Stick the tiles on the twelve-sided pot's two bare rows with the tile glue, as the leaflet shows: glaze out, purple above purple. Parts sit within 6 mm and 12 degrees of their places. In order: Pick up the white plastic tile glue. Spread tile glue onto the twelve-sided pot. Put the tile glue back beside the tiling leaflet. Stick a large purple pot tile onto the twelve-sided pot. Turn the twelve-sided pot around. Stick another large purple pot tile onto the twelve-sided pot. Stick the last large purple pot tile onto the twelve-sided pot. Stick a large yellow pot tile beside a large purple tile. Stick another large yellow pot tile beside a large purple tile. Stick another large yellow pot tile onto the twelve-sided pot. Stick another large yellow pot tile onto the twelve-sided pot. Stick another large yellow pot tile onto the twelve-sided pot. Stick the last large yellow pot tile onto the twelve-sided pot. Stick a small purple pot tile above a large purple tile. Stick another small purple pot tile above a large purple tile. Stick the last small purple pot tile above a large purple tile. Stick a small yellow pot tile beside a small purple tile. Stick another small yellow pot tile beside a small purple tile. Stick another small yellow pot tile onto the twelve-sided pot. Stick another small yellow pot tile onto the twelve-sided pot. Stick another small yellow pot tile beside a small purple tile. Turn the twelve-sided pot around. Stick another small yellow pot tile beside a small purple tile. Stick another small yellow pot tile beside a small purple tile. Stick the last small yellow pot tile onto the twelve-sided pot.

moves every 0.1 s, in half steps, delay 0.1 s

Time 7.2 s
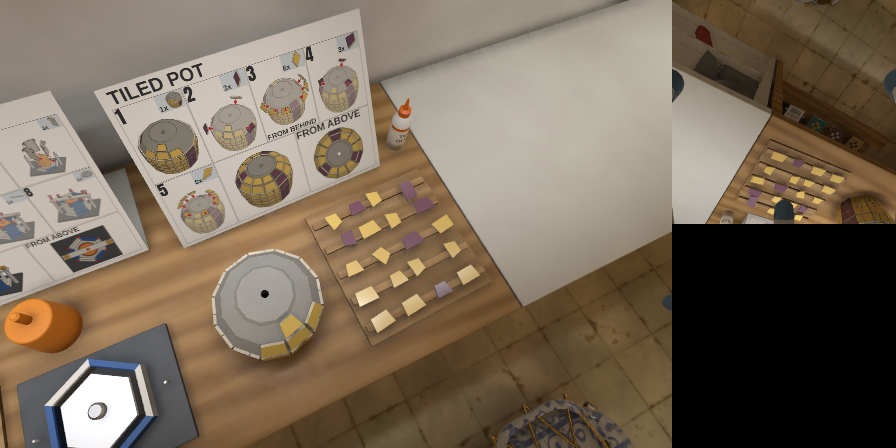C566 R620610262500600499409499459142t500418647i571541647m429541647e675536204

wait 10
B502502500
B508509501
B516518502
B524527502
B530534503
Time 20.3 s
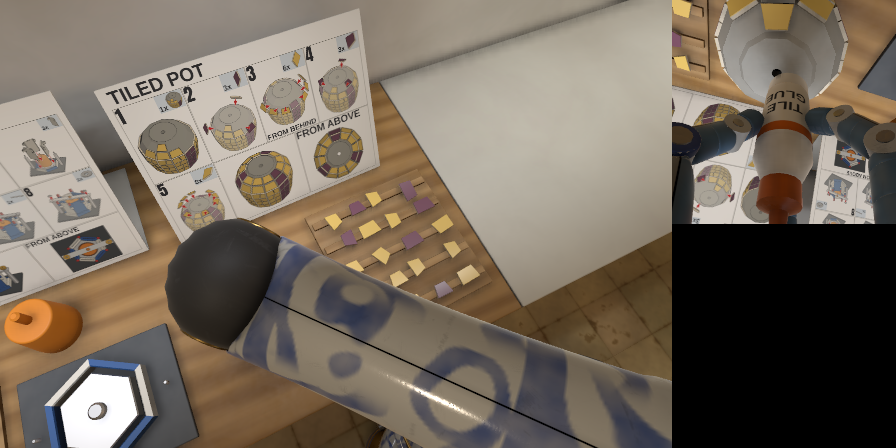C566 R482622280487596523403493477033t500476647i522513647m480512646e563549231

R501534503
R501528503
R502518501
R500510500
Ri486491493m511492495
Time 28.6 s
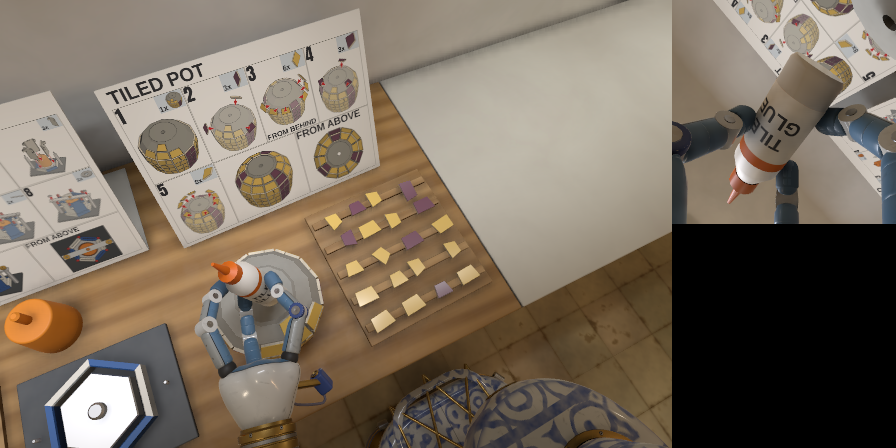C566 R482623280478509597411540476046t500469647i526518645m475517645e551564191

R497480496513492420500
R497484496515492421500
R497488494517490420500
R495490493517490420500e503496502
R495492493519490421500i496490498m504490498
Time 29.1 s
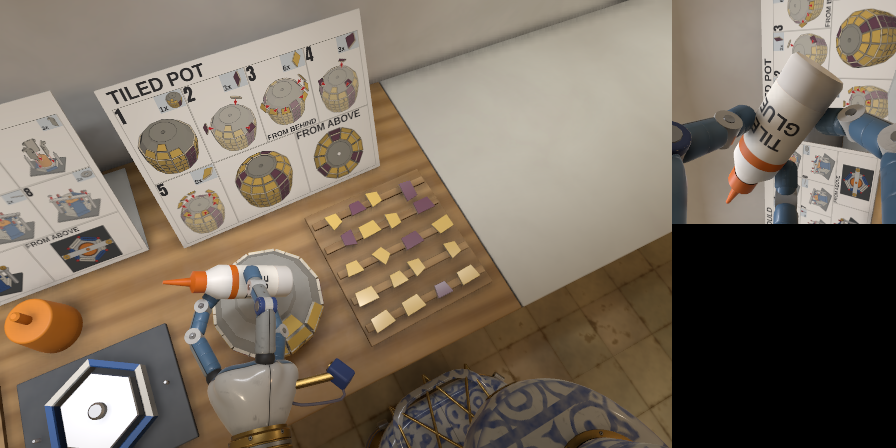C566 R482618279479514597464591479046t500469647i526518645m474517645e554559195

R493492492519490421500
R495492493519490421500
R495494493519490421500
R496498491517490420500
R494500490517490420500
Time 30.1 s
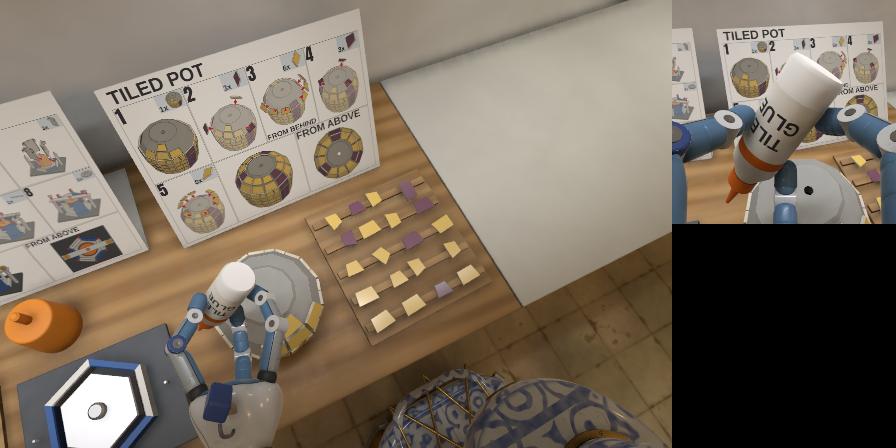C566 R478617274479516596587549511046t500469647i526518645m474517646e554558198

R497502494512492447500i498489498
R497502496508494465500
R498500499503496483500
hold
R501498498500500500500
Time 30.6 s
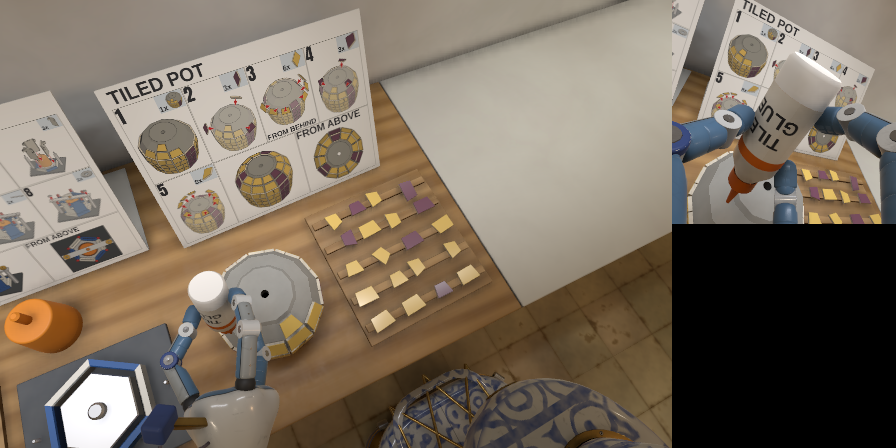C566 R477618272478517596598501522046t500468647i526517645m474516646e554558198

hold
R503500502
R516502509501502503500
R531502518499502506500m502490498
R552502527499502511500
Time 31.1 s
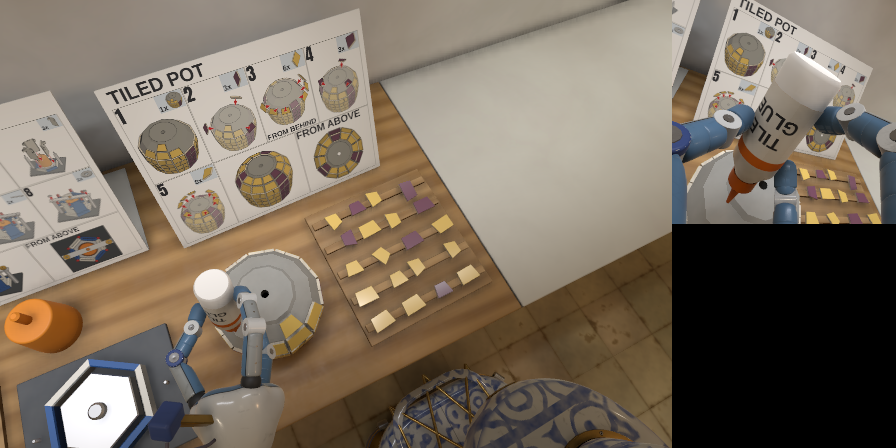C566 R479618273479517596598502521046t500468647i526517645m474516646e554558198

R568504534497502514500
R572506538498502515500
R572506538498504515500
R572506538497504514500
R571506537497504514500
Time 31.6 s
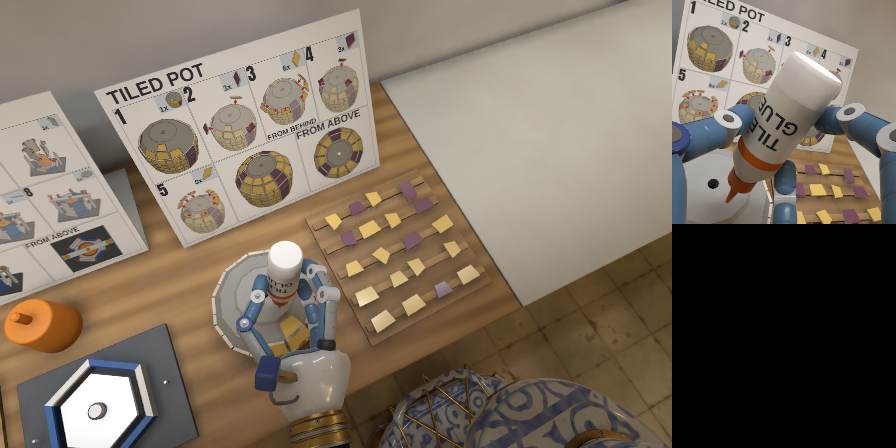C566 R497619282478516596597515519046t500468647i526517645m474516646e562551201

R569510536497504514500
R560518532498502512500
R539540520500502509500e481514494
R517558510e453534478
R505558503
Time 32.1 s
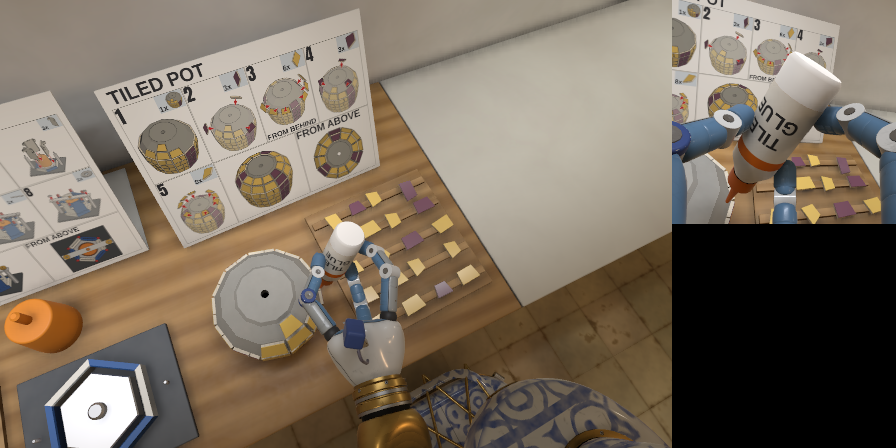C566 R512626290478515596595526517046t500468647i526517645m474516646e565548204

R502544501
R502524501
hold
hold
R500500500
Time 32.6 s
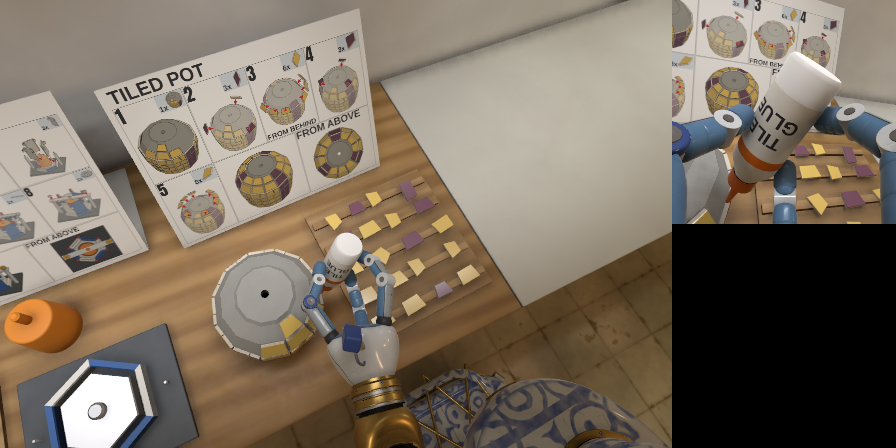C566 R513634290479515597595525517046t500468647i526517645m474516646e556555201

hold
R498500499
R497500498497500501500
R489504499497498498500
R483506502497498496500
R483502509498500495500
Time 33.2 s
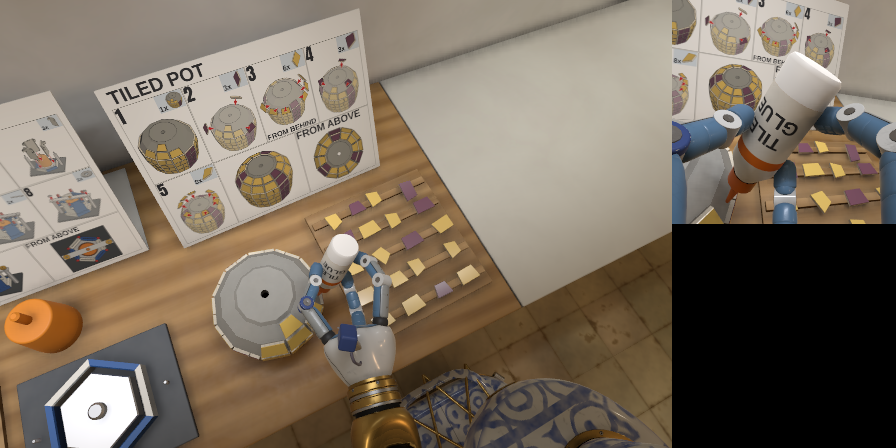C566 R511635290479517596595525517046t500468647i526517645m474516646e556555202

R490498517497500494500
R493498521496498495500i492495497m509493496
R493498521496498495500
R492494526496498491500
R493490533497498489500
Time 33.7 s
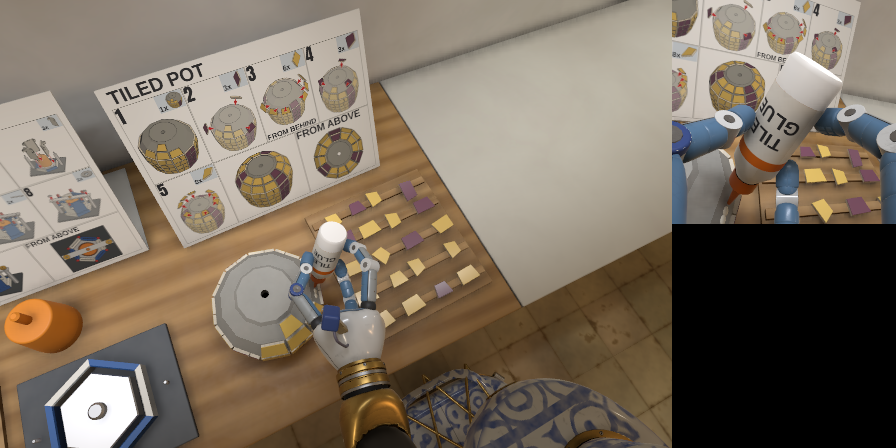C566 R508635294479521595596521517045t500469647i526518645m476517645e556555204

R482494529497498489500
R471500523495498488500
R472502517499496490500
R480500514500498496500
R486498513499498497500
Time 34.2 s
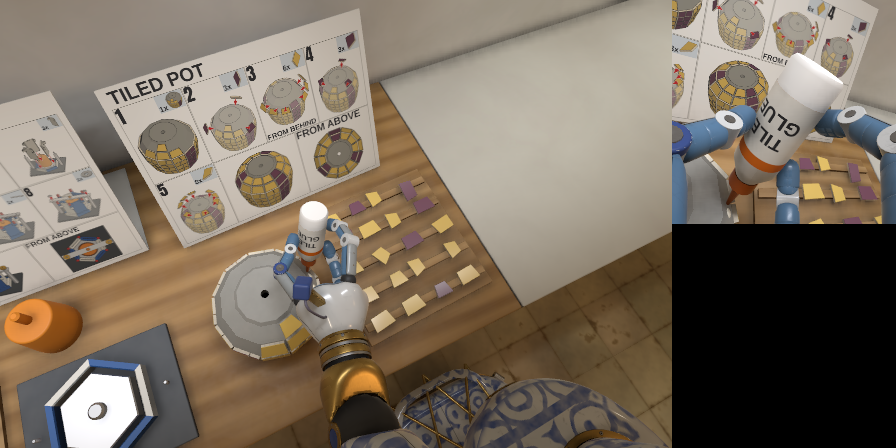C566 R502635301479526594598511519044t500469647i525518645m476517645e554555208

R488498516497498498500
R486494524495498497500
R482492529494498494500
R475496520495498493500i495492498m506492498
R468504507495498493500
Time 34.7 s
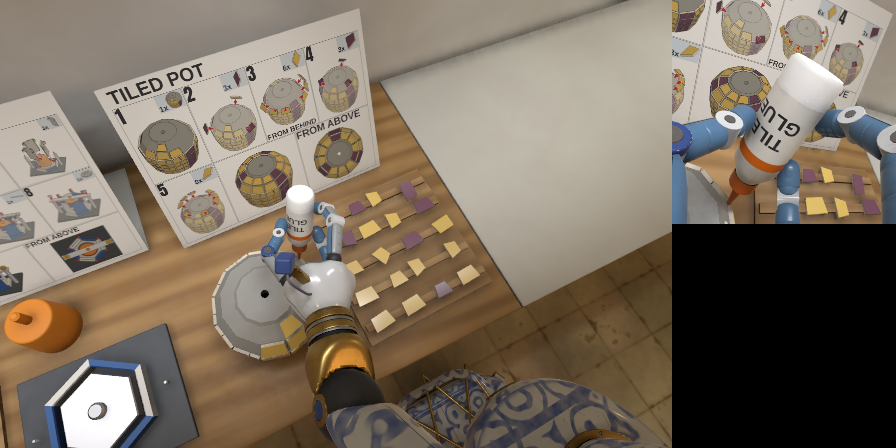C566 R498634307479530593598508519044t500470647i525518645m477518645e553556211

R470504504497498494500
R476500505498498495500
R479500504498498495500
R478498506498498495500
R474494513498498495500
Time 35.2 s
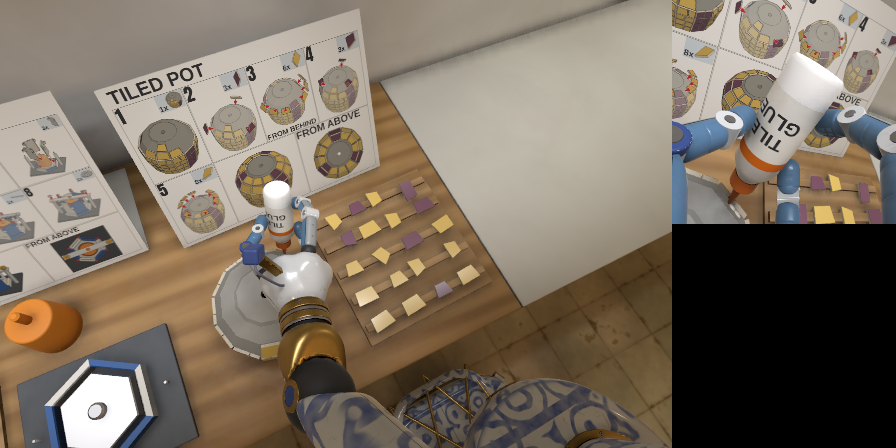C566 R491635308480534592598502521044t500470647i525518645m477518645e550558213

R472490517499496493500
R482492511
hold
R500498500500500500500
hold
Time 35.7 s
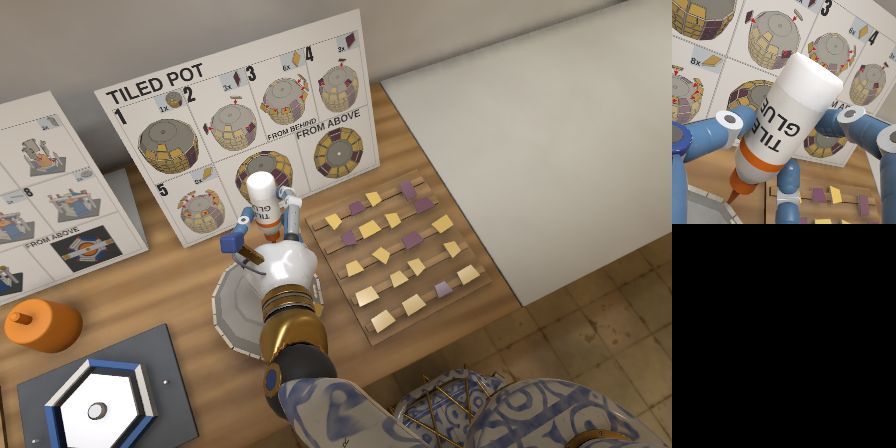C566 R486634311479535591597499522044t500470647i525518645m477518645e548560215

R500500500
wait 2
R484506491500498496500
R469514485499498493500
R467510486499498493500
R474504492500498496500
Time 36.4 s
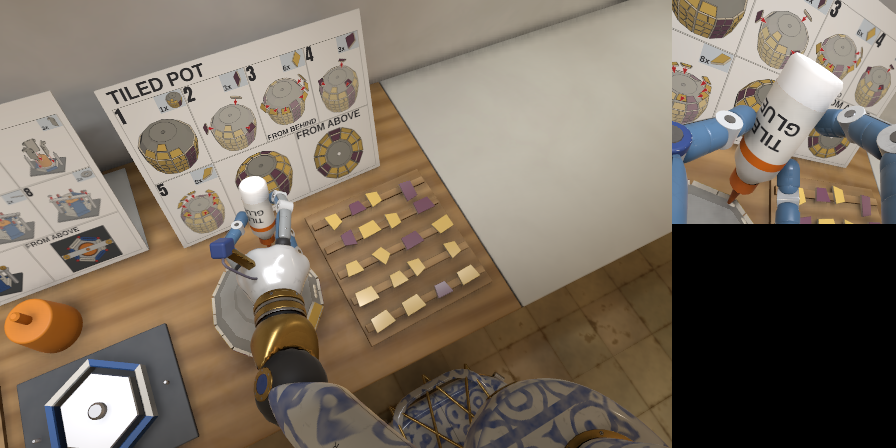C566 R483635310480536591597496523044t500470647i525518645m477518645e546561215

R480500495499498497500
R479498497498498495500i494494498m506491497
R473494499499498493500
R467492497499496493500
R469498490499496493500
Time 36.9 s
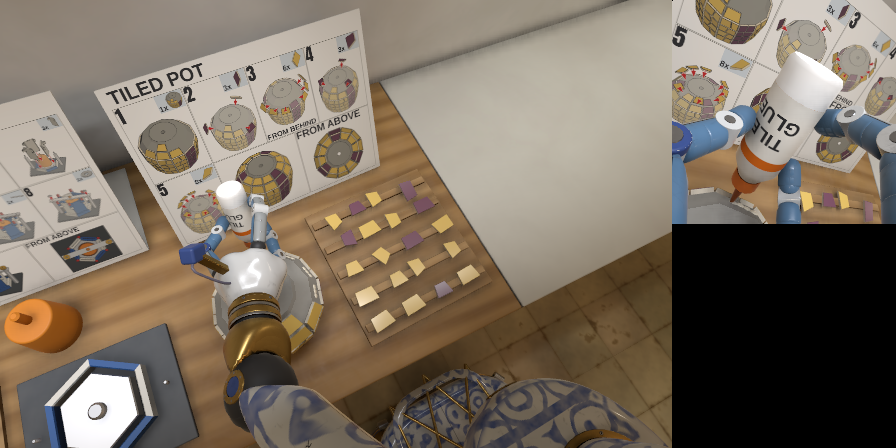C566 R476636308480537591596491525044t500470647i525518645m477518645e544564217

R475504479502496492500
R480504478501496494500
R483502481500498496500
R485500487502498497500
R483500486502498497500
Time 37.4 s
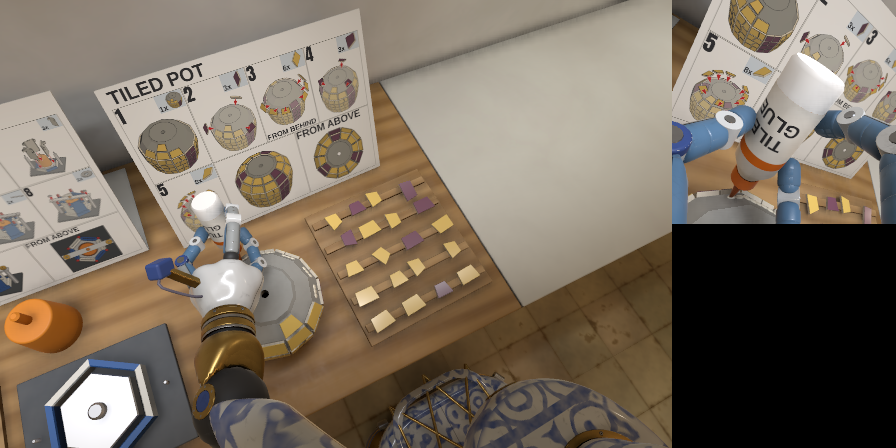C566 R470636305480538590595485527043t500470647i524518645m478518645e542567217

R478494486502498497500
R473492483502498497500
R480498475503498495500
R490504469504498493500i495492498m505492497
R493502471505498496500e497508477
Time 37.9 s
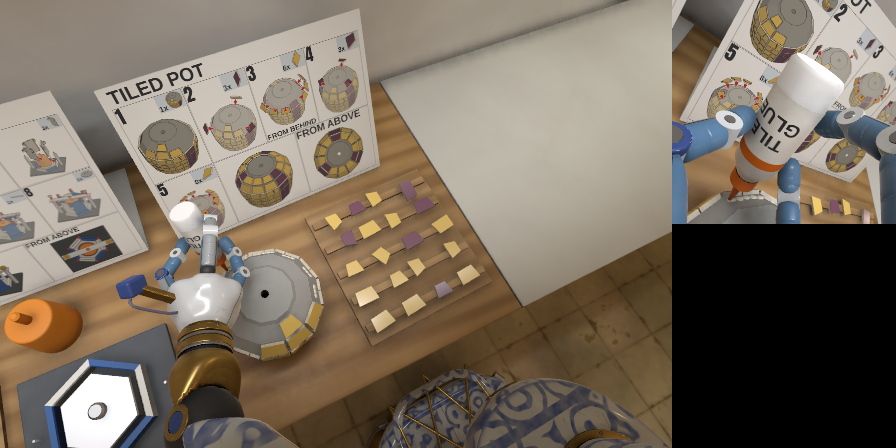C566 R464636300480537591594480529043t500470647i524518645m478518645e539569216

R495500476505498498500
R496500479
R495500481502500497500
R488496477502500497500i497491498m505493498
R483492472504498497500
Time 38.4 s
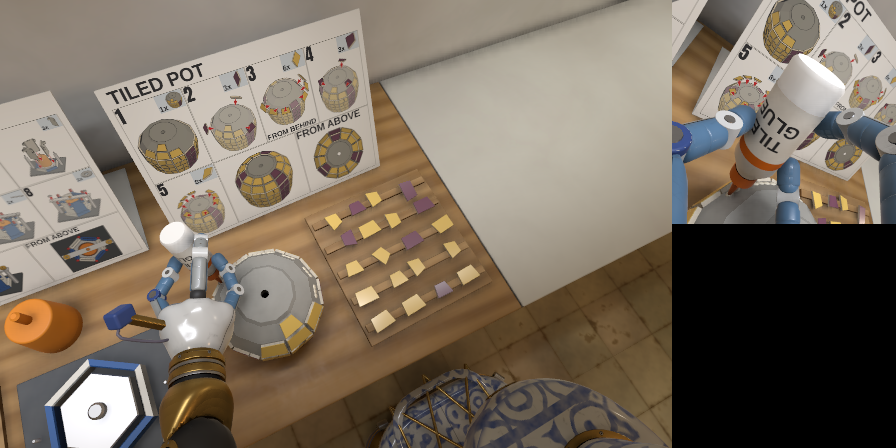C566 R462636294480534592593476529043t500469647i523518645m478517645e539571212

R488492480
R497496494503500499500
hold
hold
R508498482502500501500
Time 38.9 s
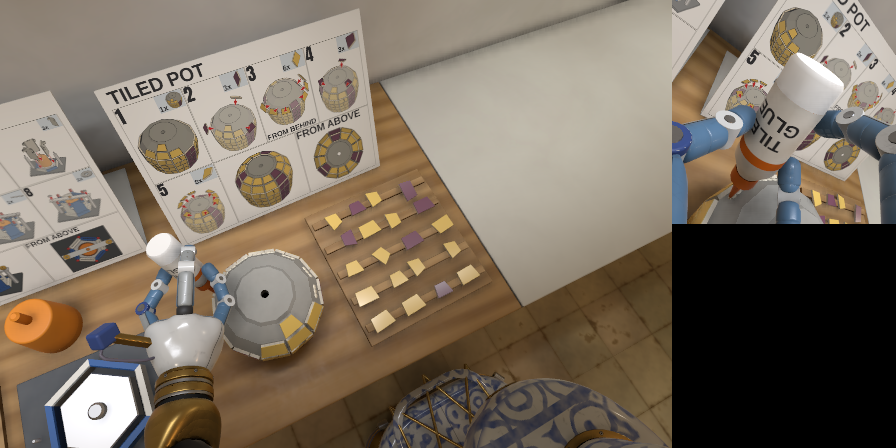C566 R459635290480532593592474529042t500469647i524518645m479517645e538572210

R516500468506500501500
R514498467
R508500477
R505500482501500498500
R505500480504500497500
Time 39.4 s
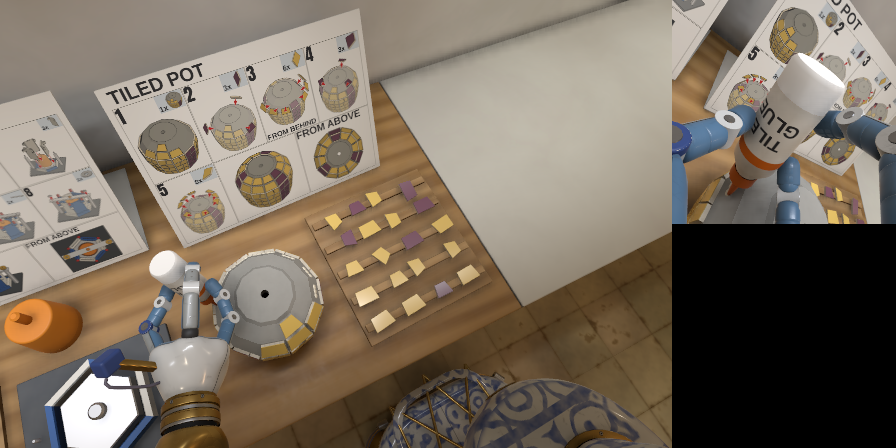C566 R462635284479529593592474529042t500469647i524518645m479517645e539571206

R501496470506500497500i497490498m503494498
R497494464508498493500
R504500464513498493500
R515506469516498495500m500494499
R518506476514498496500
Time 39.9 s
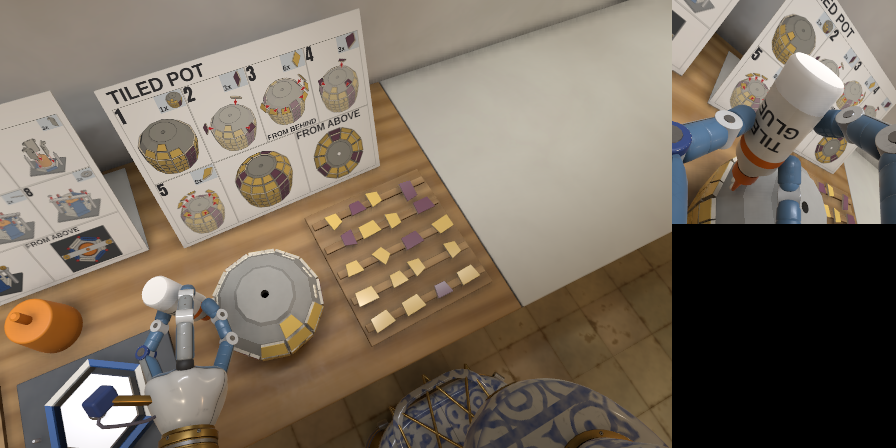C566 R462634276479523595591469528041t500469647i524518645m480516644e540572201

R517504482507500495500i497489497m500496499
R513502485505502496500
R512502484506502497500i499487497m502499499
R516498475513500498500
R521496466518500501500t500514496i496493498m503498499
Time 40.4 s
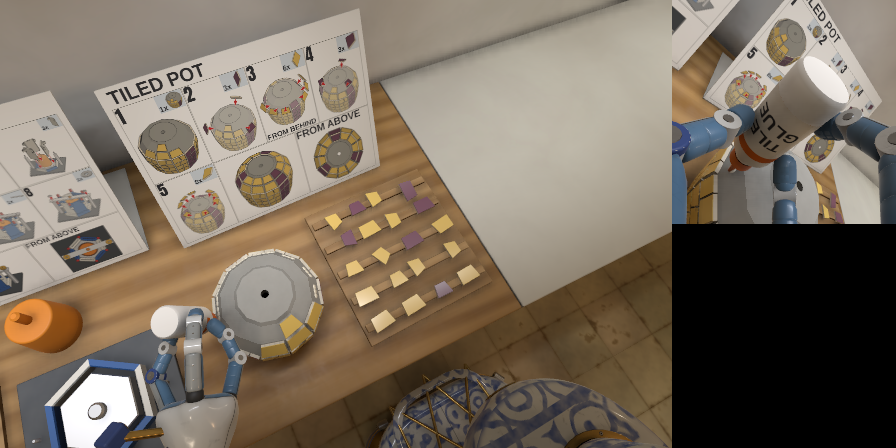C566 R465635270478516596590465526040t500468647i523518645m480512644e541573196

R528500470520502505500
R532508479519502506500t500514496i491493497m504496498
R533506486516502509500i490491497m504497499
R529502489510500510500t500511497i490489496m504497499
R525500491508500511500e507508476
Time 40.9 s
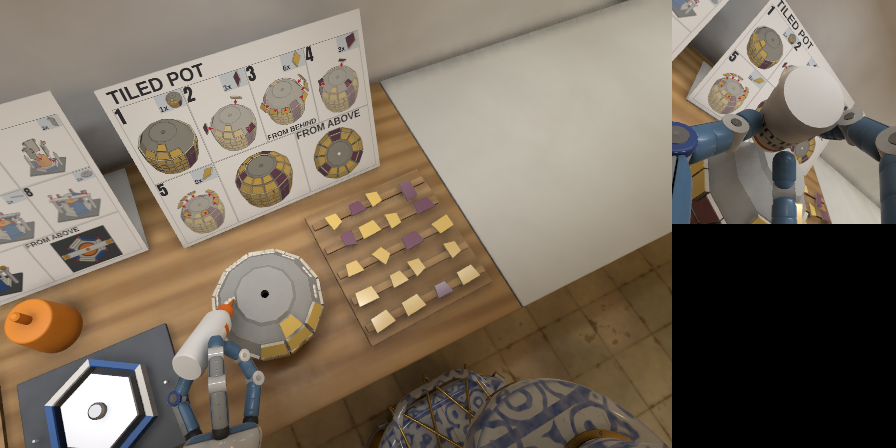C566 R472635264478500597591464521034t500475646i523519645m483510642e541577188

R524500490506502510500
R516496484504502509500
R507492483503500506500
R500494488503500504500
R500498496
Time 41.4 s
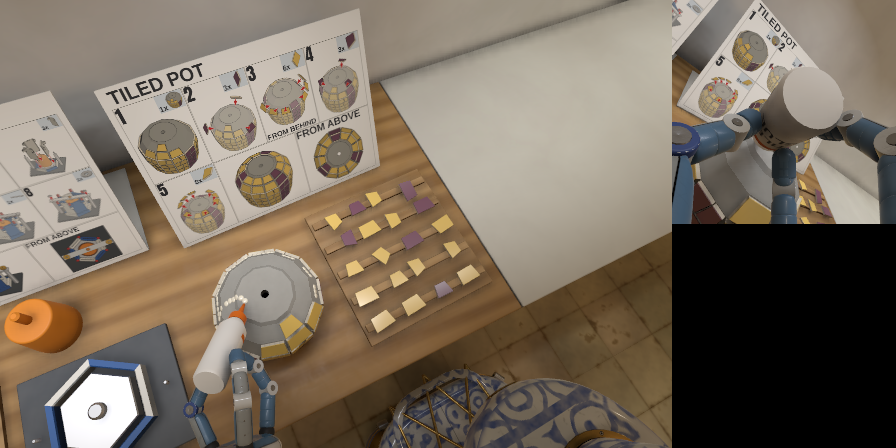C566 R477634260478492597594472519031t500475647i522519645m486508642e543578183

Ri491488495m501501500
hold
R500496500
R500490500
R500478500i492487496m501502500
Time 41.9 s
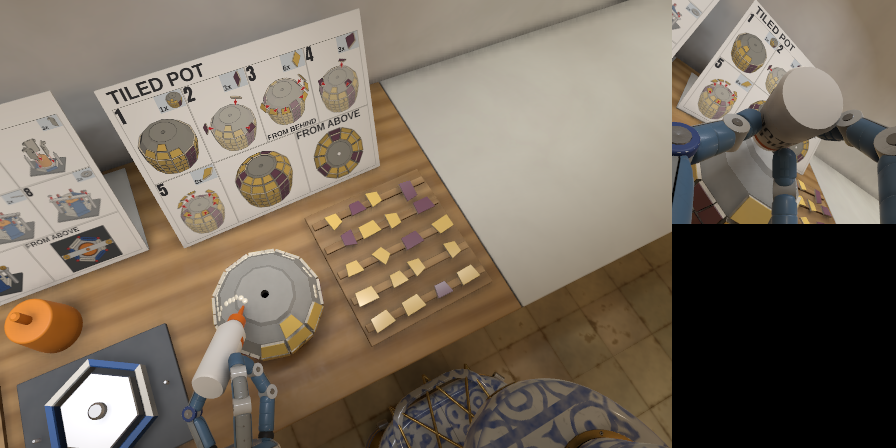C566 R477633259479492597594472518031t500475647i522519645m486508642e543579183

R502462501
R501448503500500504500
R503448504495500513500
R503454506490498526500
R503466511482496545500
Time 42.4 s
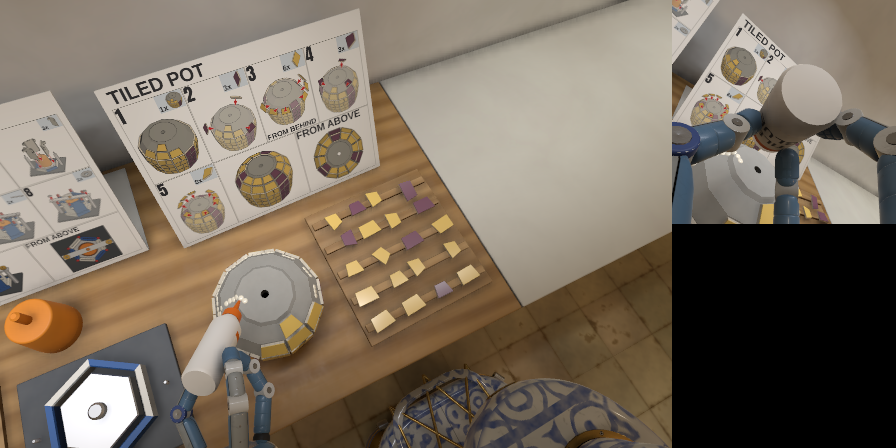C566 R477623260479493597596480519031t500475647i523519645m487510642e547572185

R503478515477496561500
R504486518472498569500
R505490516470498573500e516480509
R506490517470500575500i490488495e517480507
R505490516470502575500
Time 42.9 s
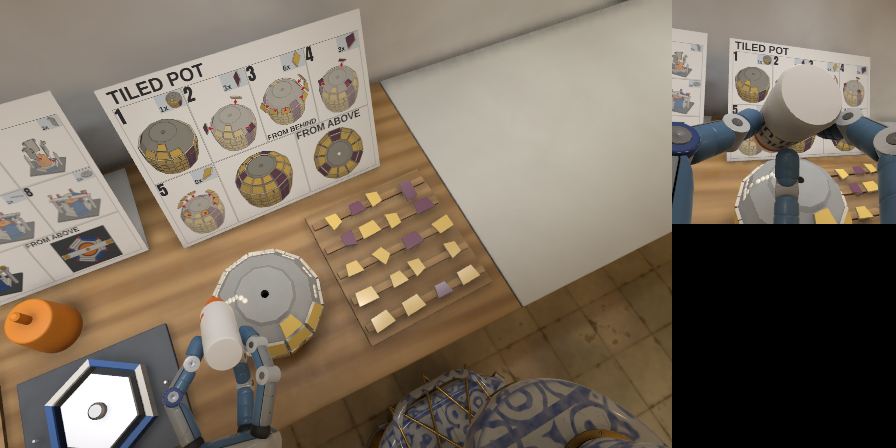C566 R478618264478503598589542519031t500475647i523519645m487510642e552564188

R504490518470504575500
R505490519471506576500
R505494519474508575500
R505498516476508576500
R505502516477508577500e504498497
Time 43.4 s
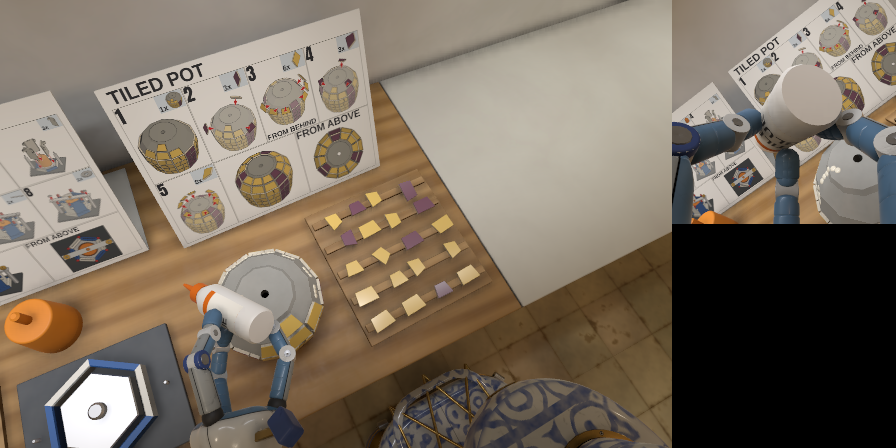C566 R479617269479513597540592497031t500475647i523519645m487511642e555560191

R505504516480510576500e499504493
R505506516482510577500e497506494
R504506518481510579500e497508494
R505506516484510578500e494510490
R504508514489508576500
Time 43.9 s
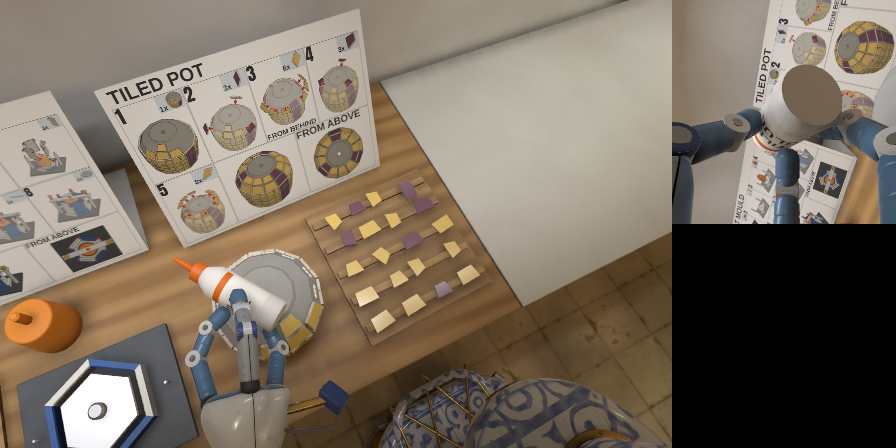C566 R481618273479514597468593480031t500475647i523519645m487511642e555560190

R503510511501504576500
R502512508512502576500
R501514503524498575500t501510496i490489495
R499516502530492574500
R499516502533486571500
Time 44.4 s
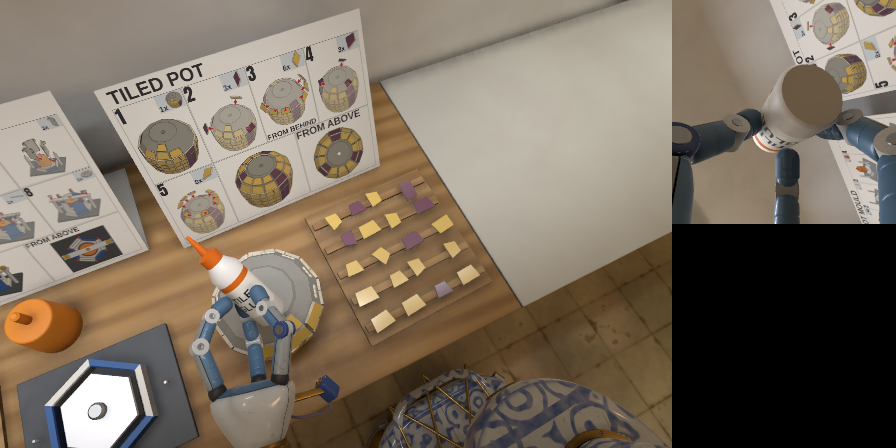C566 R481621276478488597415552487031t500475647i523519645m487511642e548573182

R501518503534482570500
R501518503533478567500
R501522503531474559500e464624496
R501528503524478543500
R501536503515484527500
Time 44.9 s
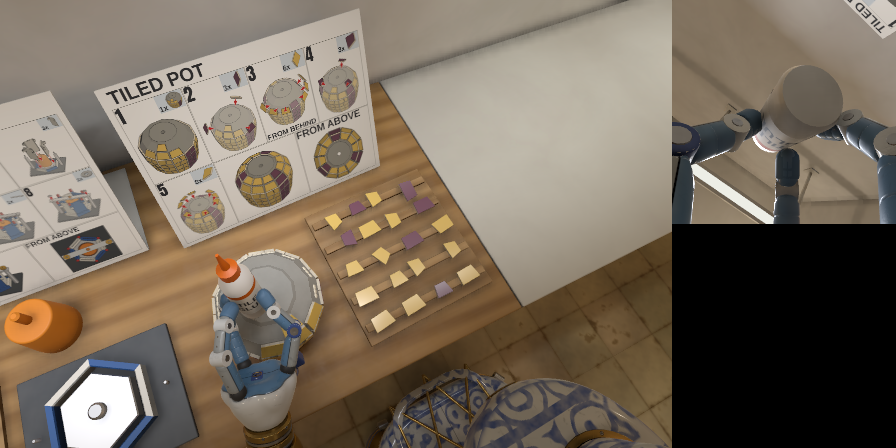C566 R481624277481448583402501478031t500475647i522519645m487511642e536604176

R496544507507492516500t500511496i493490497m499497500
R491548511t500513496i492489497m501496500
R493530512
R501512510
hold
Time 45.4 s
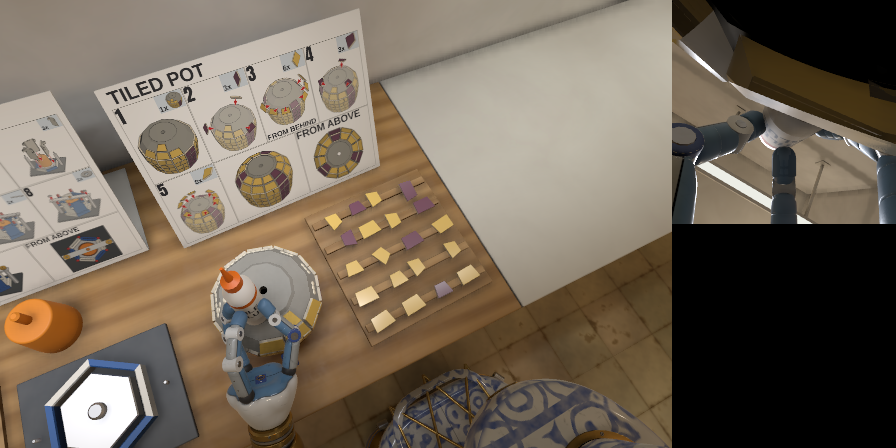C566 R482632276482447583403494475028t500478646i523519646m488507642e534613177

hold
hold
Rt500508497i492492497
Rt500503499i497497499
Rt500499500i501500500
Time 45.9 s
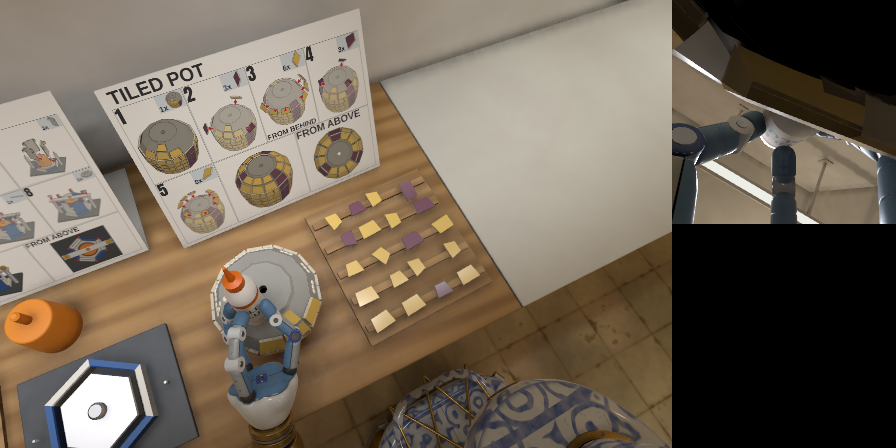C566 R482633276482446582403494475028t500478646i523520646m488507642e534614177

Rt500499500i502500500m499501500
Rt500498500i502500500m498501500
Rt500494500i504501500m493504501
Rt500488500i510502500m486508503
Rt500484500i514504500m481511504
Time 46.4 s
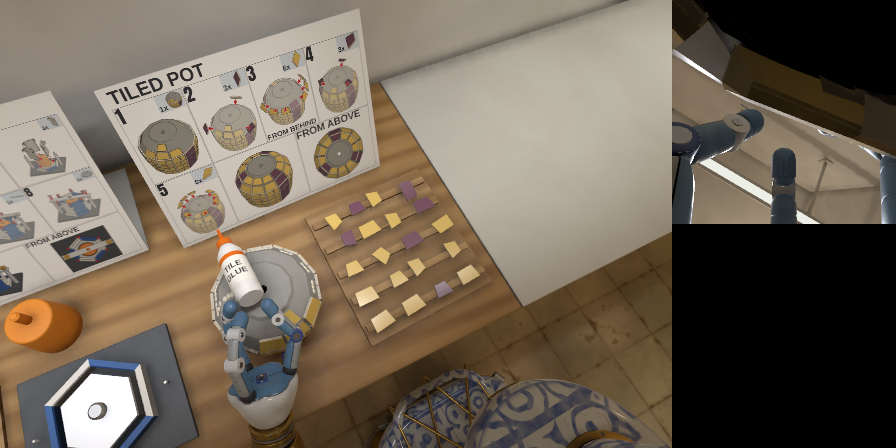C566 R482633276482446582403493475036t500474647i526521646m484509642e534614177

R498500508t500487500i512503500m483510503
Ri506501500m488507502
Ri501499501
Ri498498501
hold
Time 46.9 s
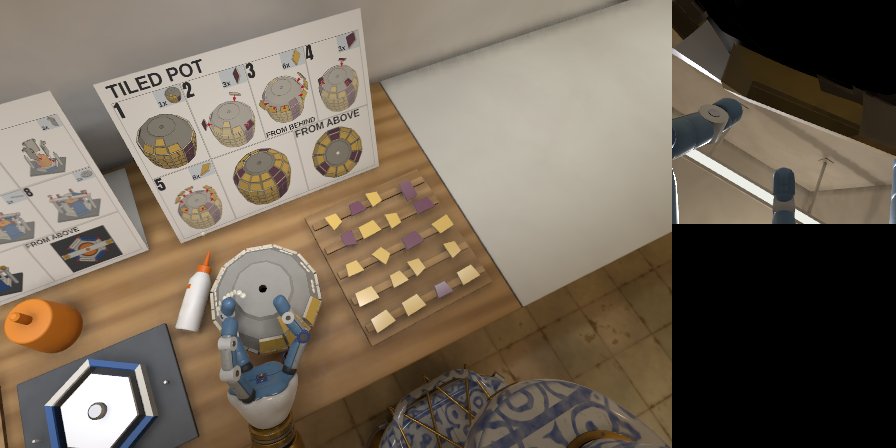C566 R482633276482446582403494475068t500459647i538523647m465520646e534614177

hold
hold
hold
hold
hold
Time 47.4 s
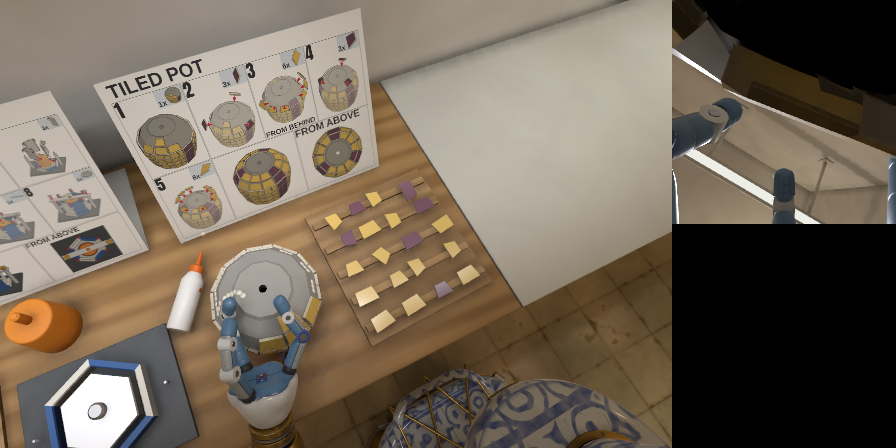C566 R482633276482446582403494475067t500459647i536521647m465520646e534614177

R500498504t500496500i504502499m496503500
R500498500t500493500i505503499m494504500
R504494493t500494500i505502500
R505490487503498502500
R504474481490500497500
R499458481473502492500
